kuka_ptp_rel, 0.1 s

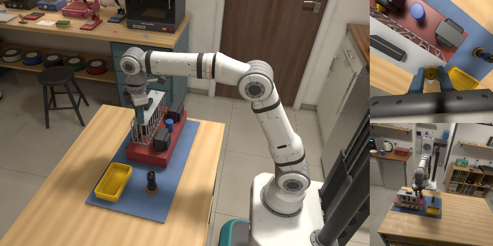R joints 1 23 71 0 86 145, 623 -11 1050, 0 -1 -100, -56 83 0, 27. Torso joints 339. Base. Camera 315 731 1698, 14 -75 -65, -98 -21 2

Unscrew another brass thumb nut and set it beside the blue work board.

PTP_REL {A1 0.00, A2 -0.06, A3 0.09, A4 0.00, A5 -0.11, A6 -11.72}
GRIP(14.1)
